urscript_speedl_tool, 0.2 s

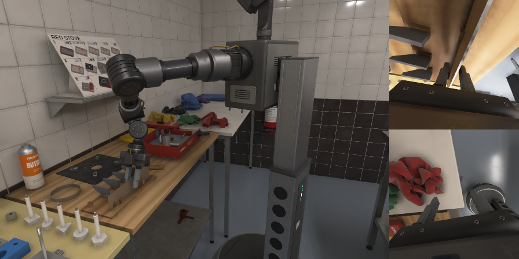R 275 381 1649, -8 98 15, 93 13 -34, 76. L -252 471 829, -14 92 -37, 94 0 -35, 25. Camera 513, -1 30 95, 100 2 0

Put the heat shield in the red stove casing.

speedl(in_tool([0.000, 0.000, 0.000, 0.00, 0.00, 0.00]), a=5) # right
rq_move(79) # right
speedl(in_tool([0.006, 0.000, 0.039, 0.00, 0.00, 0.00]), a=5) # left
rq_move(196) # left
